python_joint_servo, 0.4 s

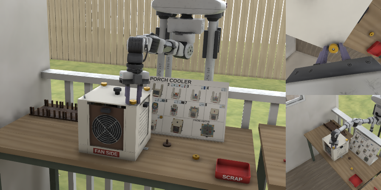R joints 25 101 -97 36 -79 91 153, 952 -82 259, 8 -1 -100, -61 79 -5, 36. Torso joints 656. Base. Camera 2144 283 658, -92 -25 -29, -27 96 3
arm.servo_j([0.429, 1.767, -1.690, 0.627, -1.382, 1.583, 2.678])
arm.gripper.move(0.036)
torso.move(0.656)
base.move(0.000, 0.000, 0.000)

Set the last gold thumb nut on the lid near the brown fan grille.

arm.servo_j([0.388, 1.819, -1.677, 0.570, -1.369, 1.651, 2.603])
arm.gripper.move(0.044)
